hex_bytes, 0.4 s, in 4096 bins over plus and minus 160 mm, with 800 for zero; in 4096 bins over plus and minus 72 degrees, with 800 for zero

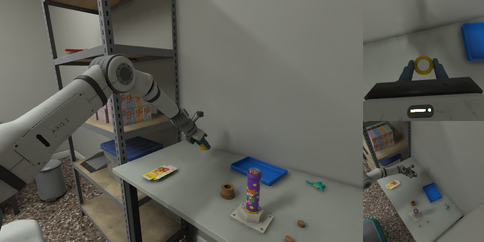R 100 343 893, 52 75 40, 61 0 -79, 46. Camera 419, -1 23 97, 100 4 0

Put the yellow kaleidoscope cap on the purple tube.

7E6C1155276F7E5894A25
